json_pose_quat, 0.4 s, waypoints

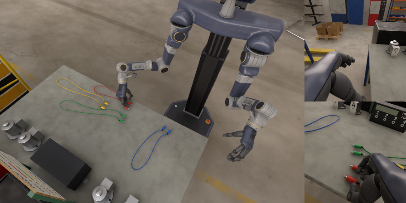R 443 -361 840, -4 41 -91, 100 9 0, 13, tips 18 27 106, 17 67 107, 6 44 74, -10 40 66, -21 39 60. L 511 277 1037, 37 -52 -77, -89 -43 -14, 96, tips 15 12 123, 21 -106 124, 4 -106 125, -13 -107 122, -28 -104 102. Base. Camera 955 117 1838, -49 -28 -82, -51 86 1
{"right": {"position": [0.443, -0.361, 0.840], "rotation": [0.154, -0.659, -0.722, -0.142], "gripper": 0.013, "thumb": [0.018, 0.027, 0.106], "index": [0.017, 0.067, 0.107], "middle": [0.006, 0.044, 0.074], "ring": [-0.010, 0.040, 0.066], "little": [-0.021, 0.039, 0.060]}, "left": {"position": [0.511, 0.277, 1.037], "rotation": [0.120, 0.783, -0.522, 0.315], "gripper": 0.096, "thumb": [0.015, 0.012, 0.123], "index": [0.021, -0.106, 0.124], "middle": [0.004, -0.106, 0.125], "ring": [-0.013, -0.107, 0.122], "little": [-0.028, -0.104, 0.102]}, "base": [0.000, 0.000, 0.000]}

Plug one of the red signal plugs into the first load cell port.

{"right": {"position": [0.433, -0.362, 0.818]}}
